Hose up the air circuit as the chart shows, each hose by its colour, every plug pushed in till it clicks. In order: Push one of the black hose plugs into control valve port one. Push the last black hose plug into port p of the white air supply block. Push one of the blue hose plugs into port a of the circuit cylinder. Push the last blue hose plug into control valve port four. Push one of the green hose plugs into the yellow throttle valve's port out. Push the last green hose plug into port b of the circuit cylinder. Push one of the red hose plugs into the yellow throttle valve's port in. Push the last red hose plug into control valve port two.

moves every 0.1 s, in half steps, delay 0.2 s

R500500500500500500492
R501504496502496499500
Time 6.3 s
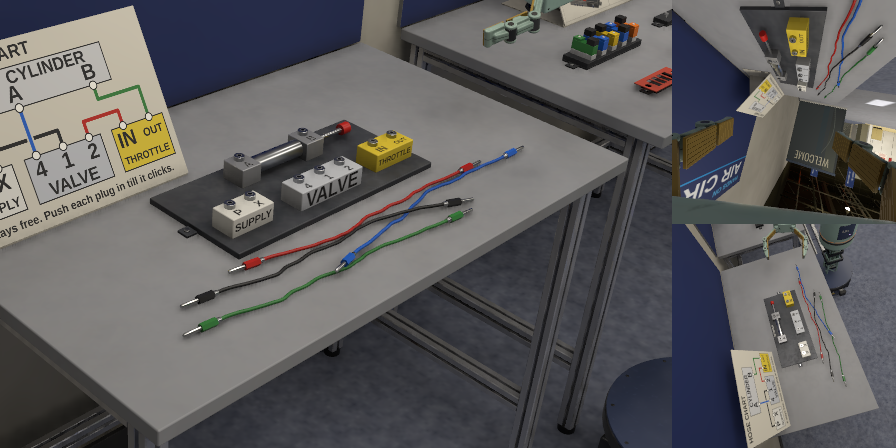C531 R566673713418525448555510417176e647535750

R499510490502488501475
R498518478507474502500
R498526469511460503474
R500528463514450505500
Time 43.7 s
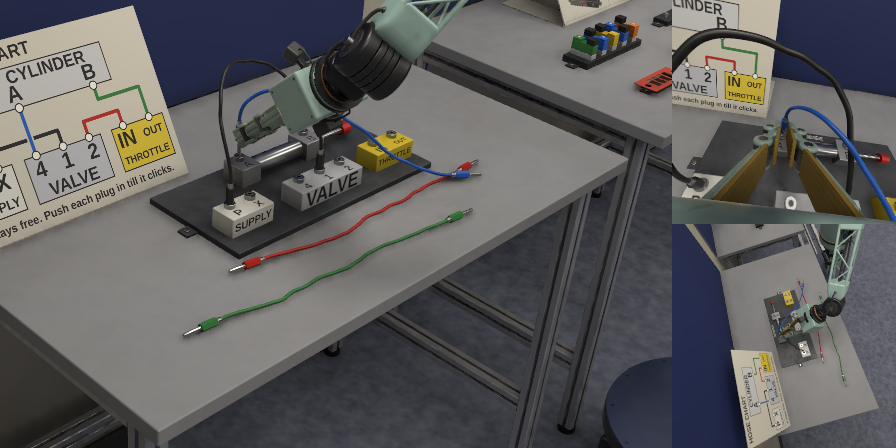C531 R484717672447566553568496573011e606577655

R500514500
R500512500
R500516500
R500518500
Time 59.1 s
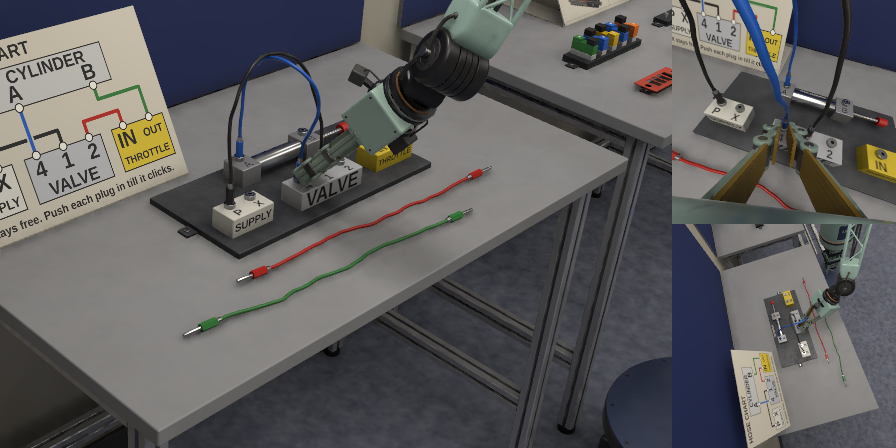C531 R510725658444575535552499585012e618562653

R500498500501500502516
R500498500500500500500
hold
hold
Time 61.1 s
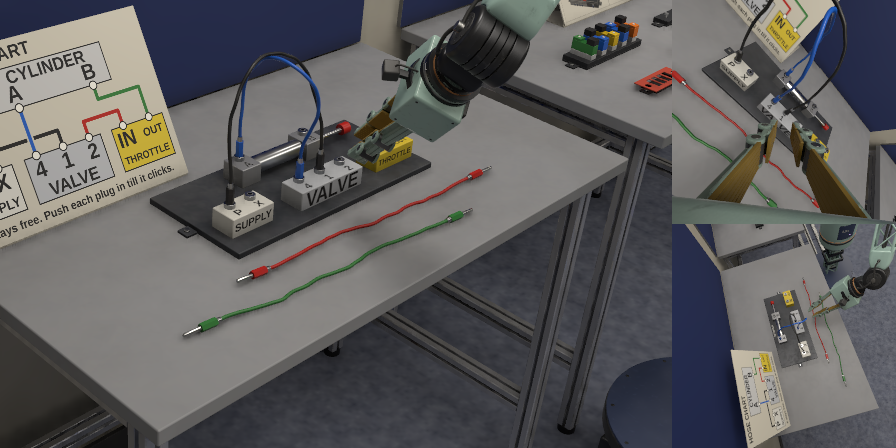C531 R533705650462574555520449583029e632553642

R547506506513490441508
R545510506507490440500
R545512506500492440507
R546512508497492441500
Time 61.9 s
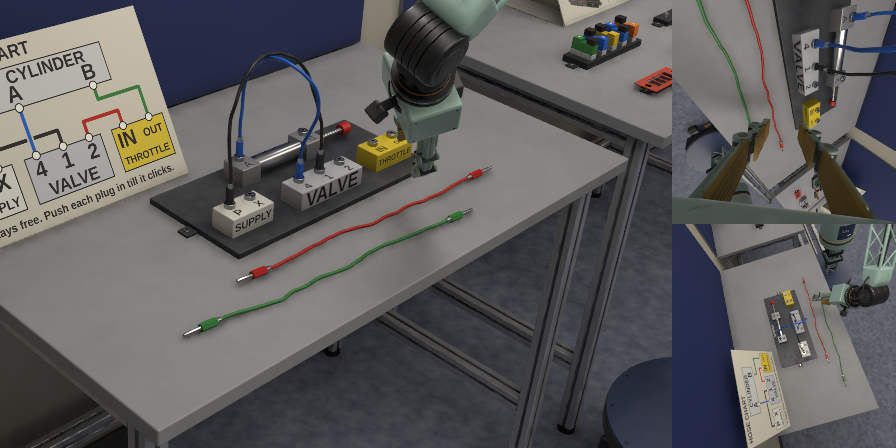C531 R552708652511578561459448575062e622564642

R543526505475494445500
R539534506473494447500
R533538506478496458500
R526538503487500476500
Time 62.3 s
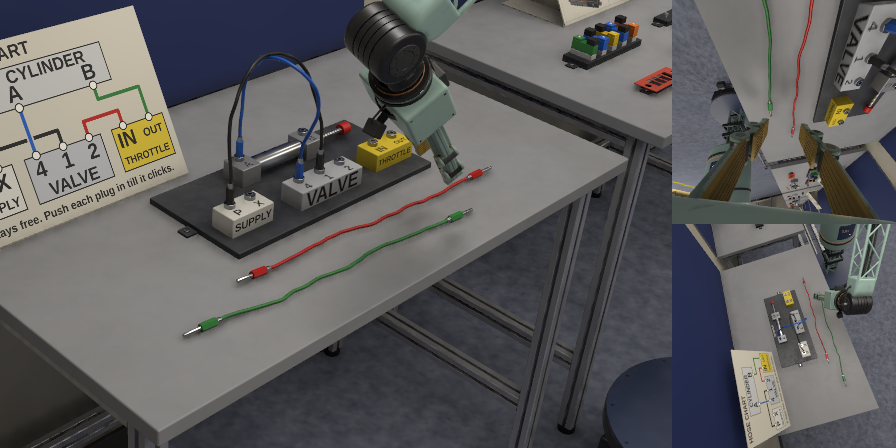C531 R561712653538577552439479576062e613572647

R517528502
hold
R502504499
hold
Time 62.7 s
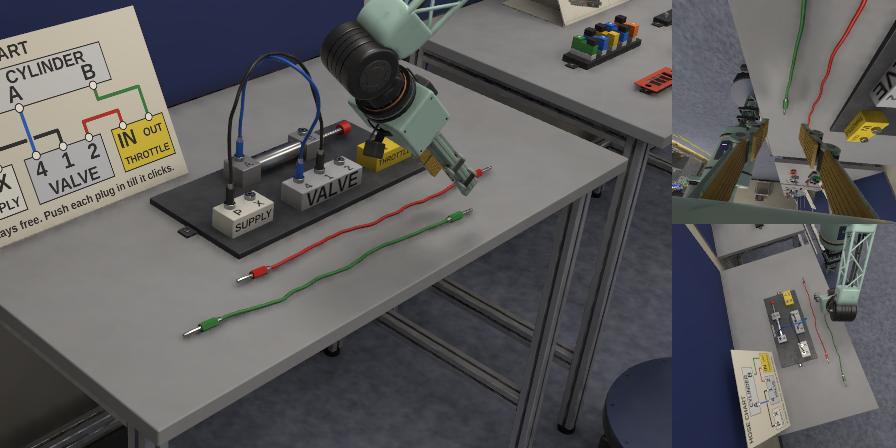C531 R567719654551573545435499576062e607580649

R500502500499500498500
hold
R500500500
R502504501500500500481
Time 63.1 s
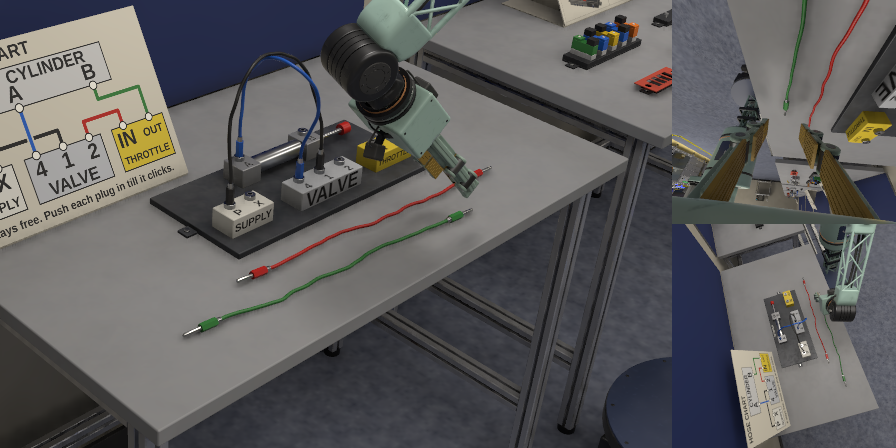C531 R567719654552573544435500576062e606580650

R507516504500498500500
R513534509500496500466
R518550512498494501500
R516556512
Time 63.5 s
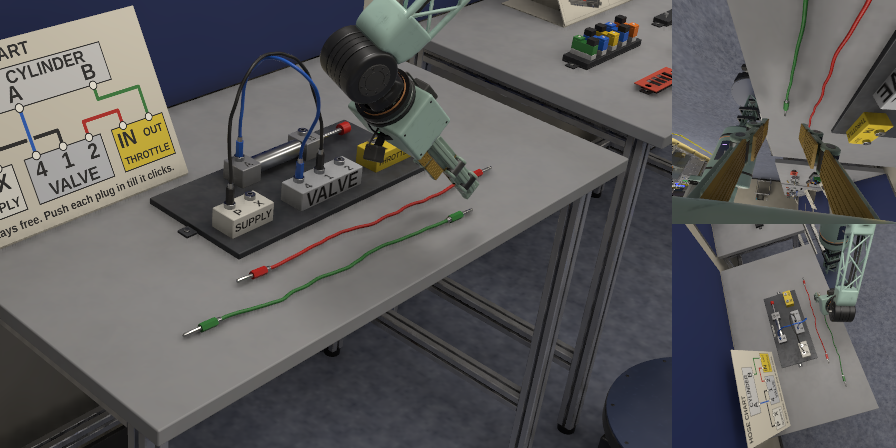C531 R567720654552573545435500576061e606581649

R511552510
R503542505501498502500
R503532503
R502524499
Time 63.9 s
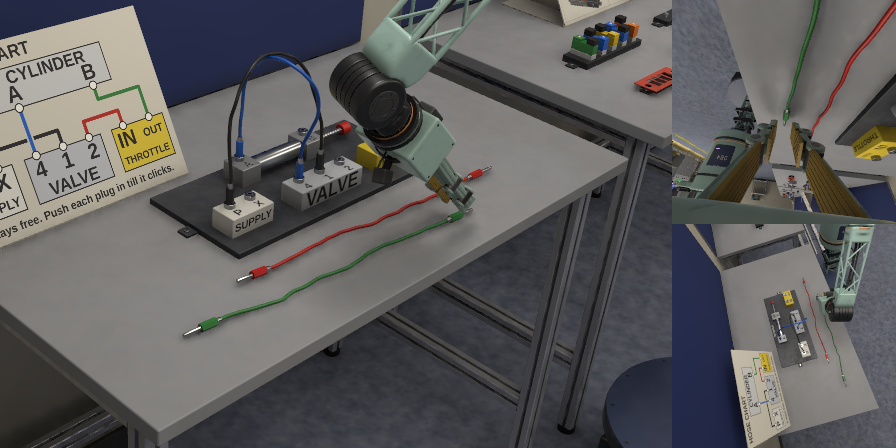C531 R571731656551573546433501574028e604585649

R500514500
R500506500
R500502500498500501500
hold
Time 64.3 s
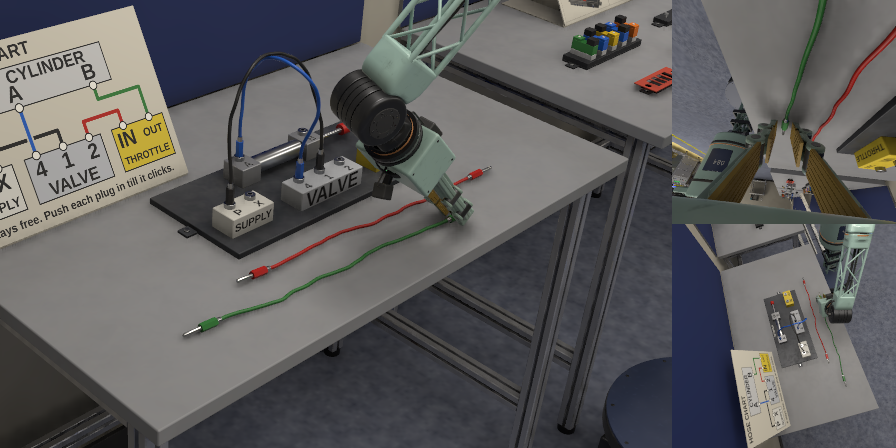C531 R571737656550573546432500574028e603588648

hold
R500500500500500500472
hold
hold
hold
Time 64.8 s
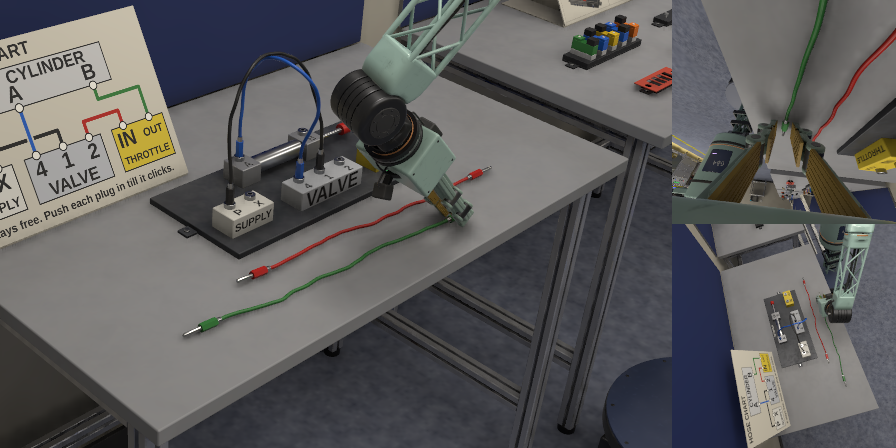C531 R571737656550573546432500574028e603588648

hold
hold
hold
hold
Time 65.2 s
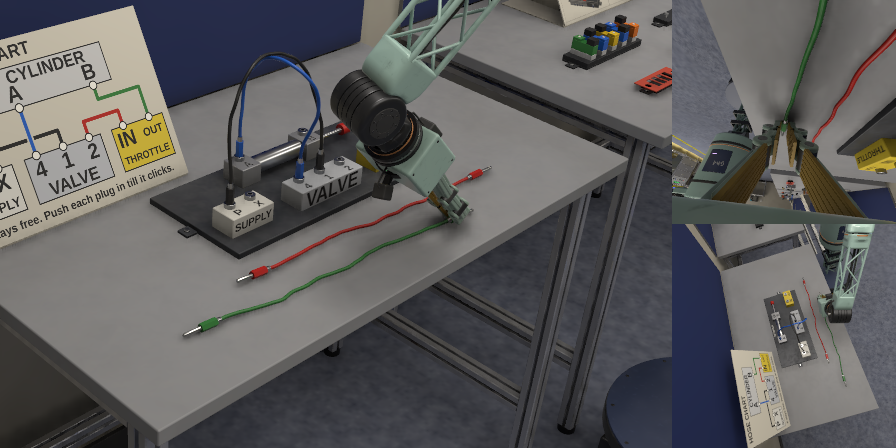C531 R571737656550573546432500574012e603588648

R500484500
R501464502503500503500
R503446503513502517500
R508440506527504530500
R517442510538506540500
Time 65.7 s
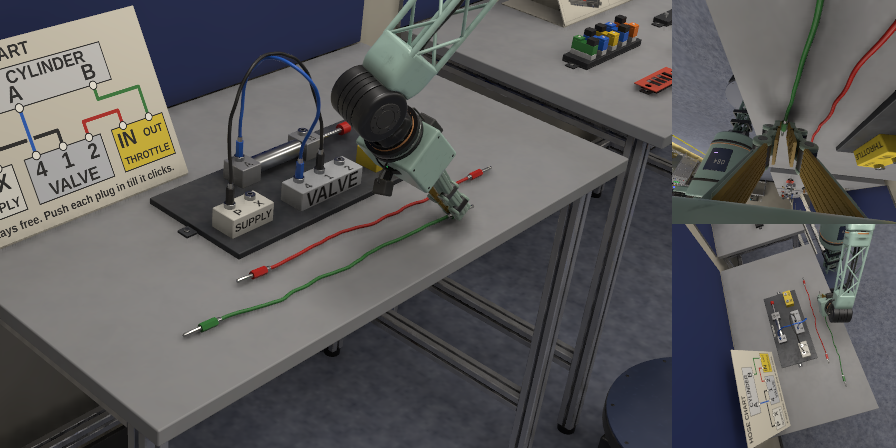C531 R571734657550573546432499574012e604586648

R523448515542504547500
R529458517540504549500
R534464520536502550500
R537472521530502552500
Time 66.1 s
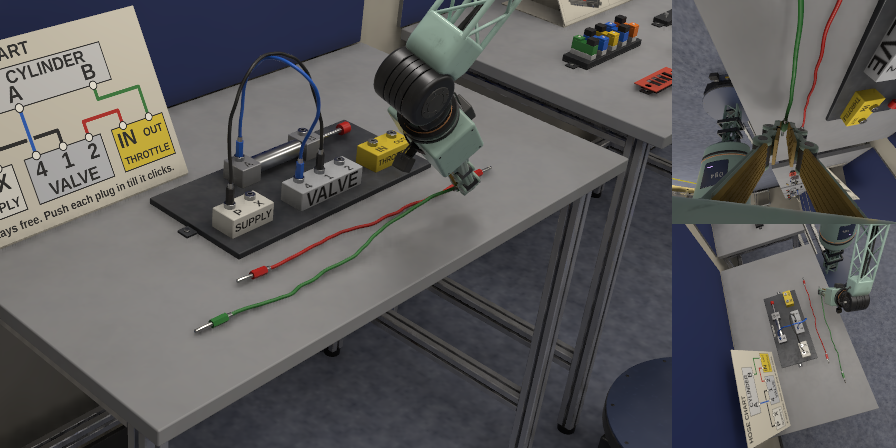C531 R574722659533573560441466573012e616572642

R537476521527500553500
R537480521520498553500
R537482521514498552500
R539484523507498550500
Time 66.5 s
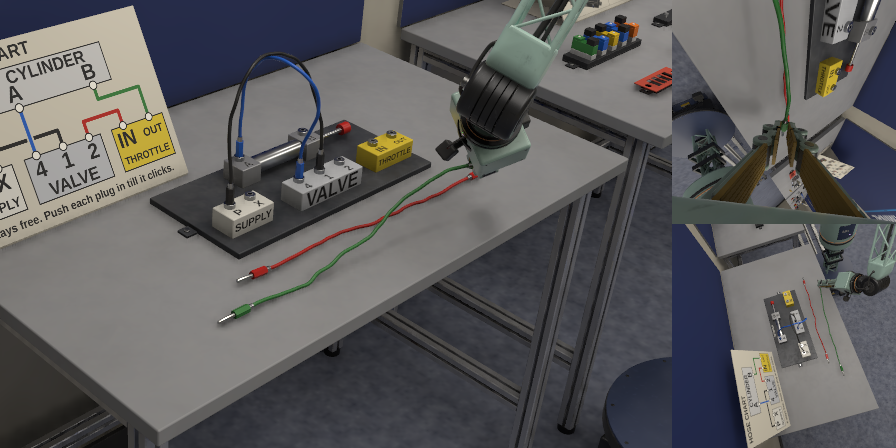C531 R581716663508565575461432563012e629561634

R539486523503498549500
R537486523496500547500
R535486524490500546500
R533484529483502544500
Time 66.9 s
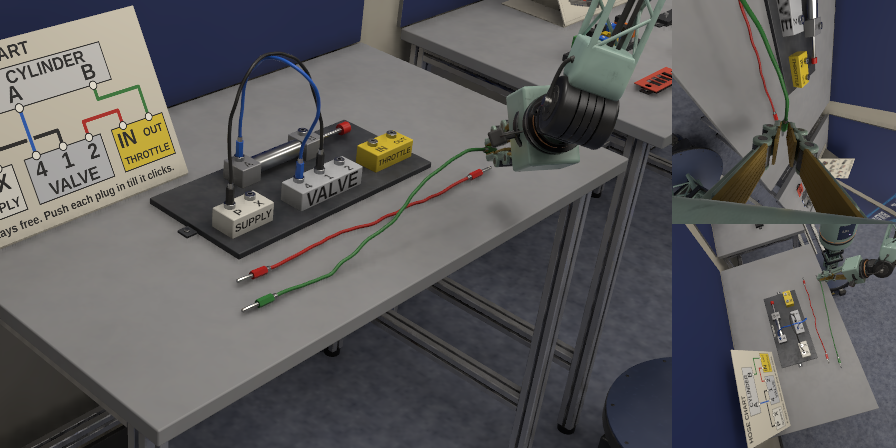C531 R589713668483559579488419557012e640554629

R525484533478506543500
R512484538472512541500
R499484542467516540500
R484486540463520541500
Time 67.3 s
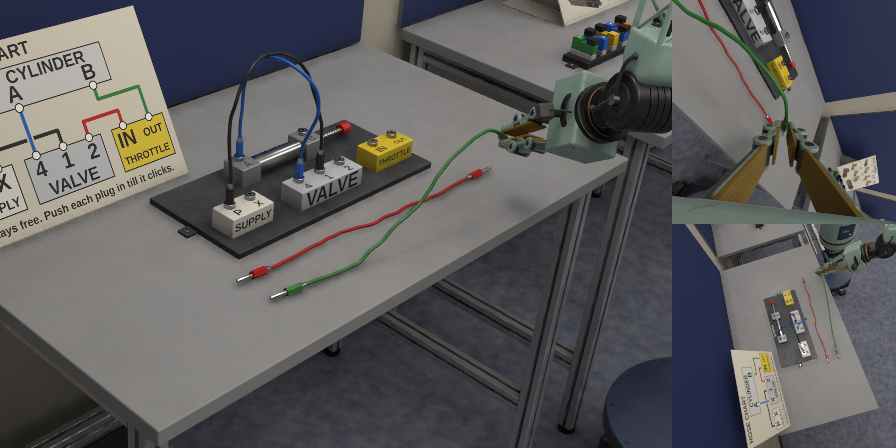C531 R595709674464558573515426566012e648546630

R470490535461522539500
R460492529460524538500
R454494529458526538500
R449494526458526538500
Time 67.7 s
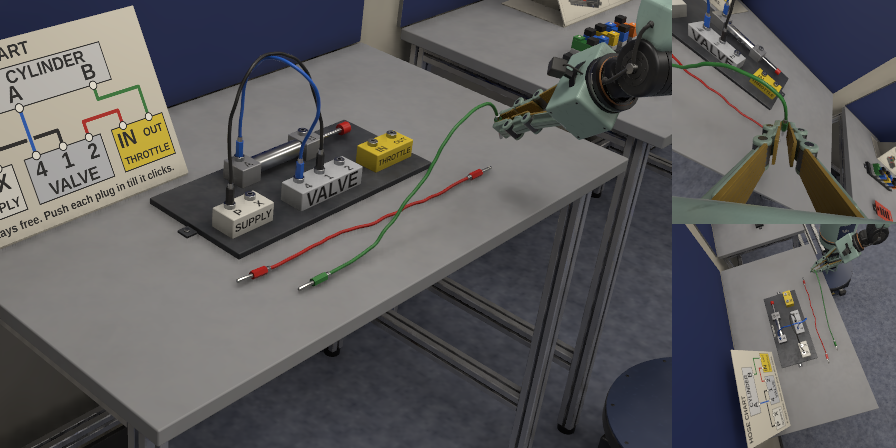C531 R593707682455563563544454577012e650538642

R442494530459524534500
R424494539473516522500
R405492548487506512500
R392496554
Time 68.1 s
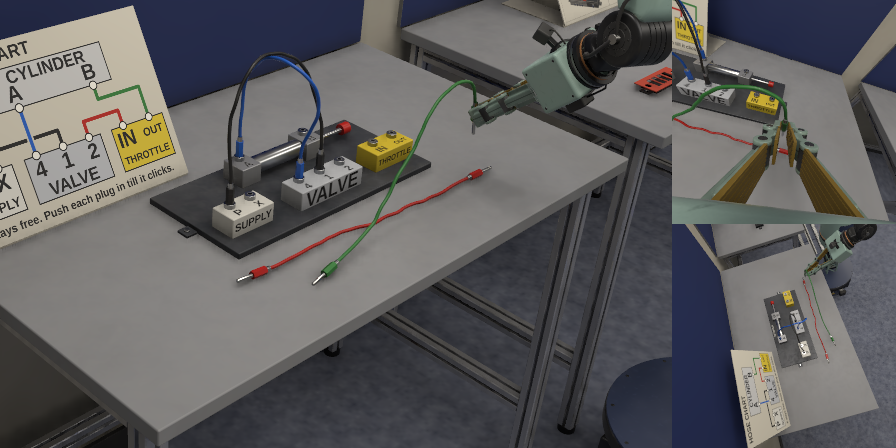C531 R582706688450568554566490574012e648534655

R392500554
R401518549
R418538541501498504500
R450544524
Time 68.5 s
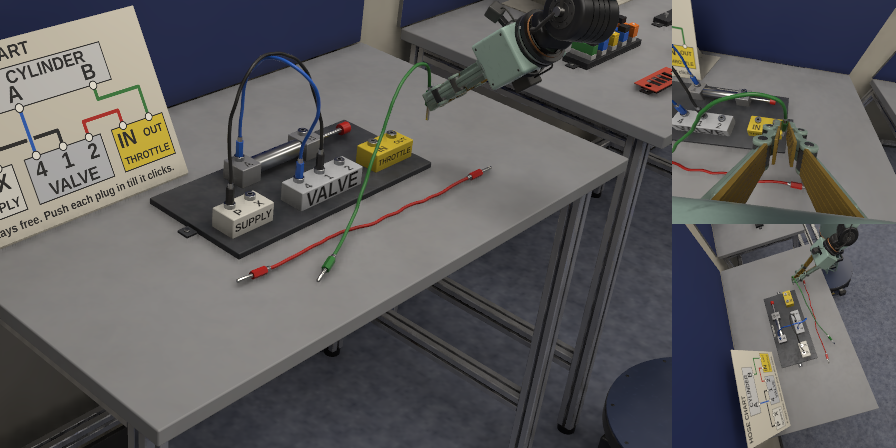C531 R562705699450569552570497572012e640535668

R480540510
R498522501
hold
hold
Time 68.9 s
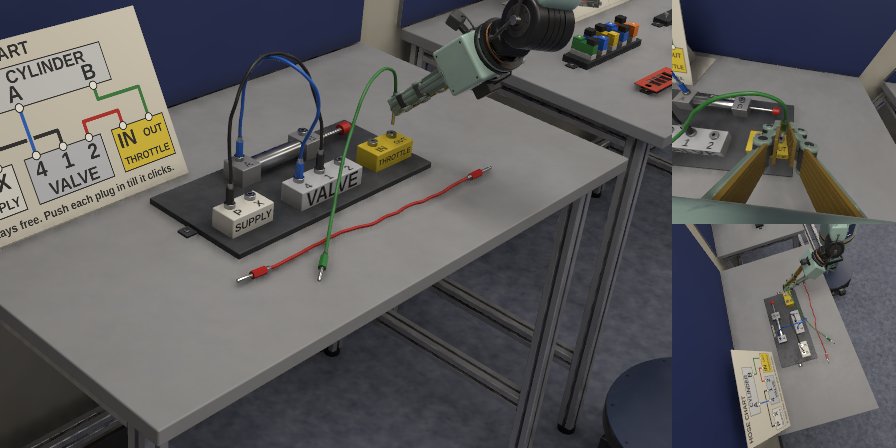C531 R550713705449568552570498572012e629543671

R501500498498500499500
hold
hold
R500500500
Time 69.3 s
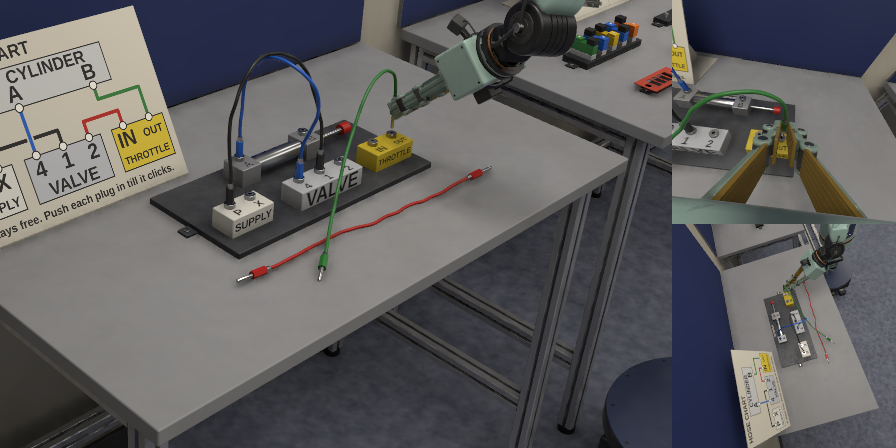C531 R550714705448568551569498572012e629544671

hold
hold
R500504500
R501508502
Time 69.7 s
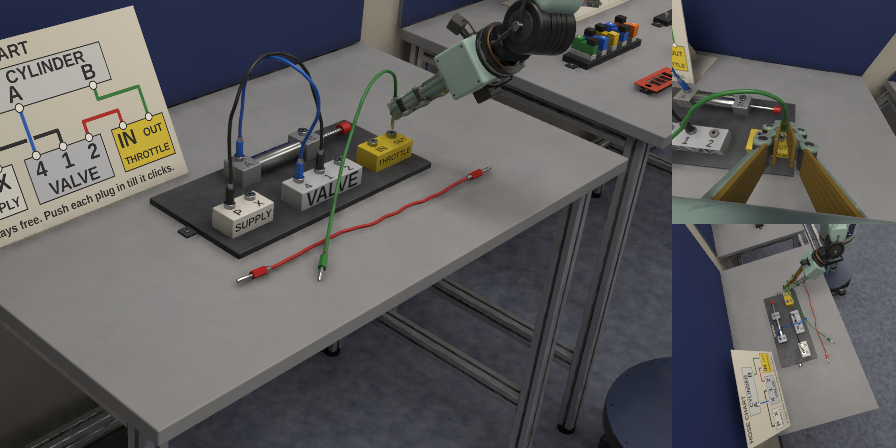C531 R550714705448569551569498572012e629544672

R501512502
R501512502
R500510500
R500510500
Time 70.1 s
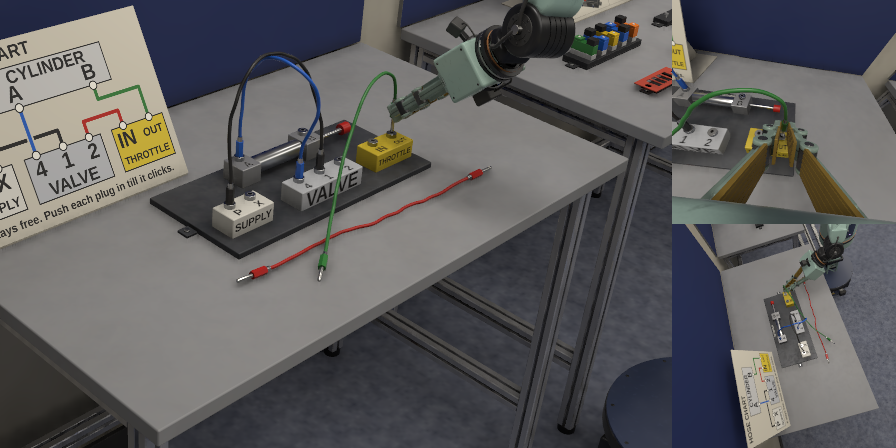C531 R550716705448569551569498572012e628545671

R500514500
R501514502
R501512502
R501512502
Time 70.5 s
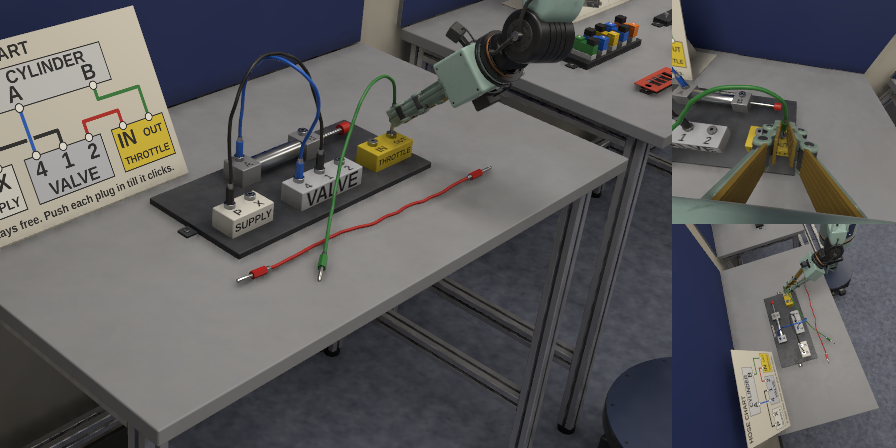C531 R550718705448569551569499573012e626546671

R501514502502500499500
R501514502
R499514502
R501514502
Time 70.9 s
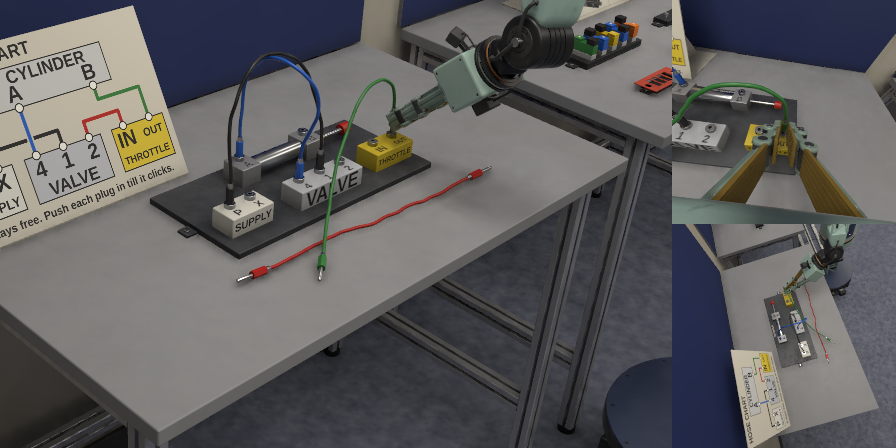C531 R550720705447568551569499573012e625548670

R499516502
R499518504
R499520504
R499518502
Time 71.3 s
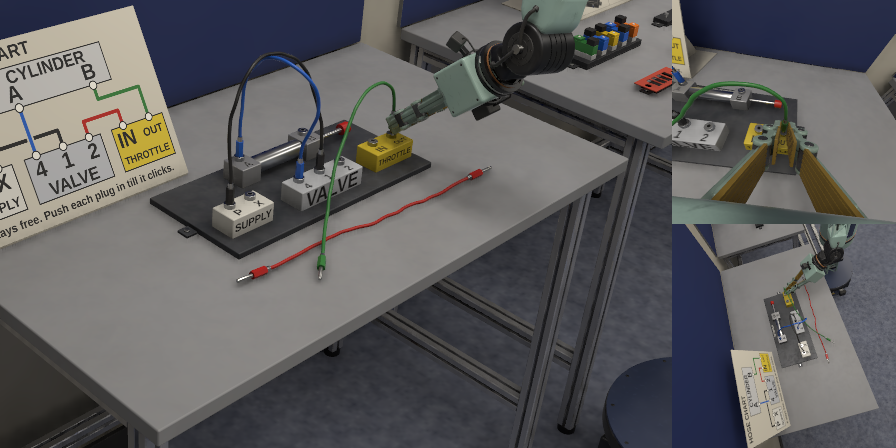C531 R550722705447568551569499573012e623550669

R499520502
R499518502
R499516504
R498500501499500498500
